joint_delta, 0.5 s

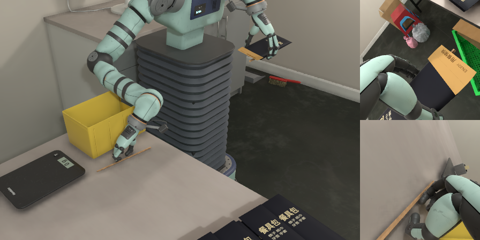R joints -11 50 7 99 48 -115 119, 261 -607 -1, -26 -7 -96, 9 -99 5, 9, tips 14 24 90, 15 55 92, 5 36 62. L joints 110 -4 -63 51 103 -117 117, 478 -200 306, -21 1 -98, -98 -6 20, 69, tips 13 1 104, 17 -79 105, 3 -80 105. Torso joints 242. Camera 1056 -1166 737, -59 61 -53, 73 69 -1

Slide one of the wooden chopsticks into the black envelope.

R575499478434492501480501t500500500m500500500 L500500500500500500501485t500495500i501503501m499502500
